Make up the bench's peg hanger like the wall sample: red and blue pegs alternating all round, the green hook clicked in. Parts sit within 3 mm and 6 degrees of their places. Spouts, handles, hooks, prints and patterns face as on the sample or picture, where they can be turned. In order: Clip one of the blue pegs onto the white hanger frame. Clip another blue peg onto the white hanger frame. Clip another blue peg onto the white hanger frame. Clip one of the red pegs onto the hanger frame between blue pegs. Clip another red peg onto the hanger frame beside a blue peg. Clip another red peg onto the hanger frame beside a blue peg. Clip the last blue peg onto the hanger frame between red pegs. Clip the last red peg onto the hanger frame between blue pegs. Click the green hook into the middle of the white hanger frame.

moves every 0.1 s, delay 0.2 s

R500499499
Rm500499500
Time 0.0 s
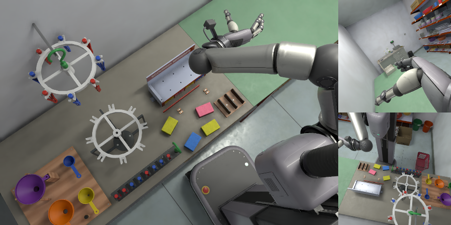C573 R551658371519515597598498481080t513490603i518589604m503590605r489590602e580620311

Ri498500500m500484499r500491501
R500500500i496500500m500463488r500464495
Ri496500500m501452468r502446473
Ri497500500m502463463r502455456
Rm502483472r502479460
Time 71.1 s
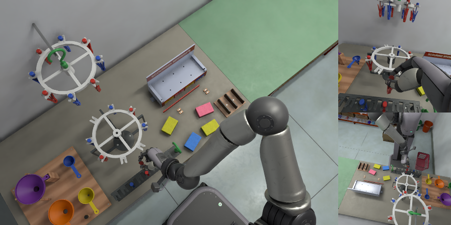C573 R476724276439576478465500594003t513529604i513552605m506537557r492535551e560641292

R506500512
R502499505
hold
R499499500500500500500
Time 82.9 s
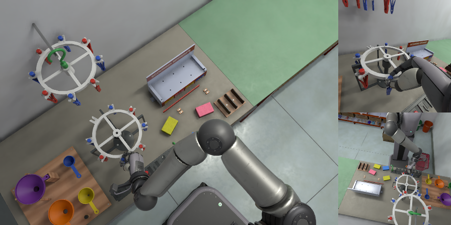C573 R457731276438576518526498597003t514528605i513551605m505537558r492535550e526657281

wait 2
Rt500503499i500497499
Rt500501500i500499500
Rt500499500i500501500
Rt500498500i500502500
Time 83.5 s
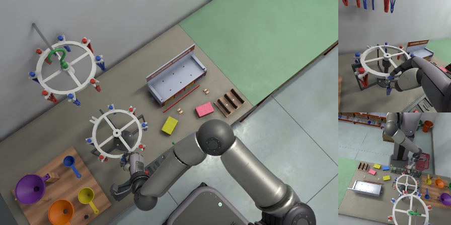C573 R457732276438576518526498597003t514528605i513551605m505537558r492535550e526657281

Rt500496500i500504500
Rt500495500i500505500
Rt500495500i500503500m500500502r500499502
Rt499497500r500499504
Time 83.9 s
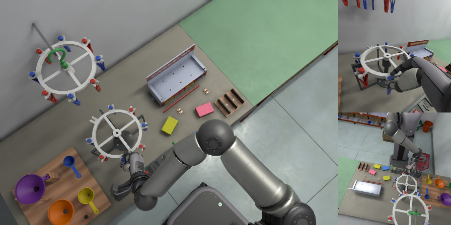C573 R457732276438576518526498597009t514525605i513555605m505537558r492535550e526657281

hold
Rm500500502r500500503
R500498499i500501500
R500491499m500500502
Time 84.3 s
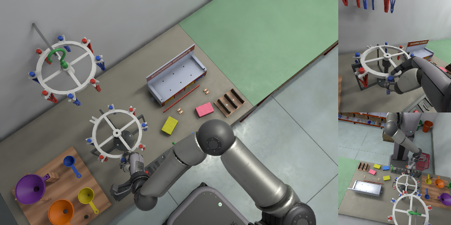C573 R457732276438576518526498597012t513522605i513556605m505537560r492534554e526657281

R501484498
R507480496500502500500m500500501
R514482492500504501500m500500501
R524491486500507501500e504496502
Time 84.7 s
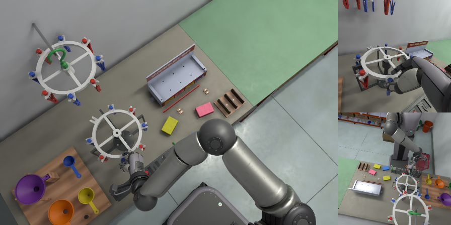C573 R457728275438576518526498597013t513522605i513558605m505537562r492534555e527654281

R531502482500509502500
R535518479500512502500
R535531479501513503500
R533538480501513502500
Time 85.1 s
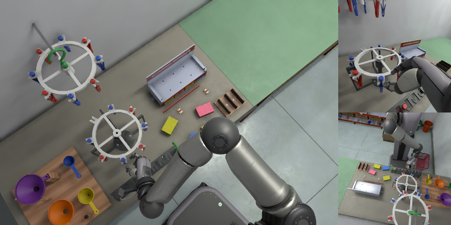C573 R466727271439575524535499594013t513522605i513558605m506537562r492534555e527654281

R528539483501511502500
R520535488500508501500
R511531493500506501500
R503526498
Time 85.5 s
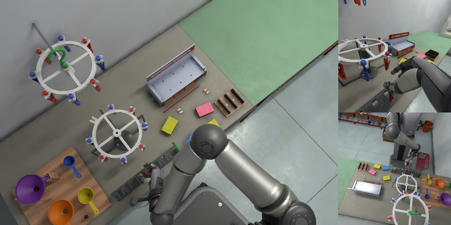C573 R476740265440573532547500588013t513522605i513558605m506537562r492534555e521664278

R499520500
R499513500
hold
hold
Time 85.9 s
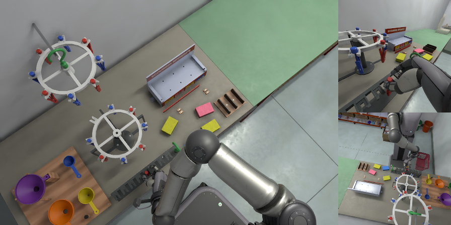C573 R477747265441573534550500587013t513522605i513558605m506537562r492534555e519669277

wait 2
Rt500506500i500495500
hold
Rt500506500i500495500
Rt500505500i500495500
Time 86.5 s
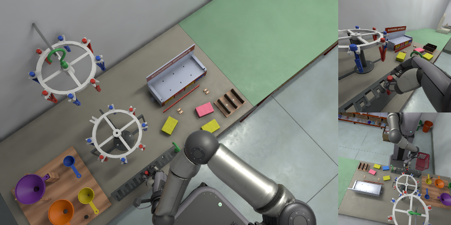C573 R477748265441573534550500587009t513524605i513556606m506537562r492534555e519670277

Rt500503499i500497499
Rt500505498i500495498m500500498r500500499
Rt500505498m500500497r500500497
Rt500506498i501495499
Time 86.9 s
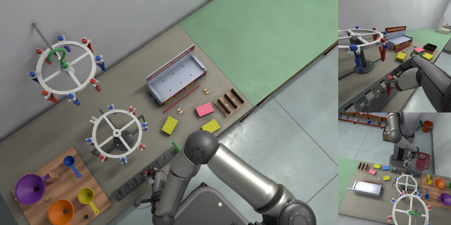C573 R477748265441573534550500587003t513528605i513552605m506537562r492534555e519670277

Rm500500497
Rm500500497r500501498
Ri501494499
hold
